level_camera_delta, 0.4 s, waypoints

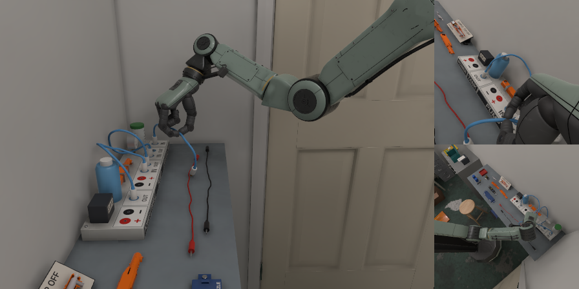R -112 344 922, 5 99 -9, -87 0 -49, 0, tips 23 46 129, 26 63 130, 8 54 76, -13 52 67. Base. Camera 467, 0 37 93, 100 0 0

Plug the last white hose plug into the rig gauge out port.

R500495501500500500500t502514492i502487492m500500500r500499500 B500500500
